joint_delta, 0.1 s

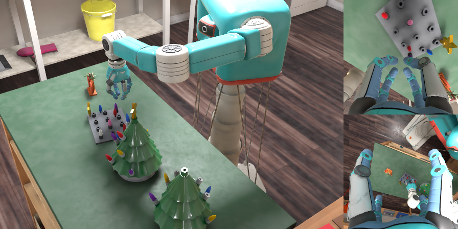R joints 121 49 -59 89 128 -116 -9, 340 -120 489, 0 0 -100, 1 100 0, 126, tips 0 -73 123, 72 0 123, 0 72 123, -72 0 123. L joints 84 43 -81 90 -88 82 87, 484 150 108, -2 2 -100, 92 39 -1, 20, tips 0 17 123, 16 0 123, 0 -17 123, -17 0 123. Torso joints 488. Base. Camera 534 1375 970, -15 -77 -62, -98 18 1

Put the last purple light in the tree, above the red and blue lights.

R500499500500500500500500 L489445493435480475490501t500500500i500500500m500499500r501500500 B500500500
